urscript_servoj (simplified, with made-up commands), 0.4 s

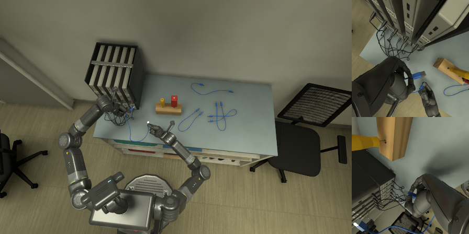R joints 53 34 -47 109 60 -54 153, 551 -4 105, 33 95 2, 33 -9 -94, 1, tips 20 35 105, 18 57 108, 6 45 63, -10 43 56, -22 42 51. L joints 99 32 -67 80 89 -96 121, 584 97 219, -6 -76 -64, -36 -59 73, 0, tips 18 -36 106, 19 -51 107, 7 -45 62, -10 -43 56, -22 -42 51. Torso joints 194. Base. Camera 153 -239 1354, 35 3 -93, 10 -99 1
right: servoj([0.9219, 0.6018, -0.8269, 1.9017, 1.0515, -0.9455, 2.6707])
right: rq_move(252)
right: set_thumb([0.020, 0.035, 0.105])
right: set_index([0.018, 0.057, 0.108])
right: set_middle([0.006, 0.045, 0.063])
right: set_ring([-0.010, 0.043, 0.056])
right: set_little([-0.022, 0.042, 0.051])
left: servoj([1.7329, 0.5545, -1.1646, 1.3981, 1.5546, -1.6710, 2.1073])
left: rq_move(255)
left: set_thumb([0.018, -0.036, 0.106])
left: set_index([0.019, -0.051, 0.107])
left: set_middle([0.007, -0.045, 0.062])
left: set_ring([-0.010, -0.043, 0.056])
left: set_little([-0.022, -0.042, 0.051])
set_torso([0.194])
set_base([0.000, 0.000, 0.0000])

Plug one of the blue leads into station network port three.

right: rq_move(255)
right: set_thumb([0.019, 0.040, 0.103])
right: set_index([0.019, 0.053, 0.106])
right: set_middle([0.006, 0.045, 0.062])
right: set_ring([-0.011, 0.042, 0.056])
right: set_little([-0.021, 0.041, 0.051])
left: servoj([1.7504, 0.6232, -1.3626, 1.5851, 1.2287, -1.7840, 2.4738])
left: set_thumb([0.019, -0.048, 0.100])
left: set_index([0.021, -0.041, 0.100])
left: set_middle([0.007, -0.045, 0.063])
set_base([0.000, 0.000, 0.0001])
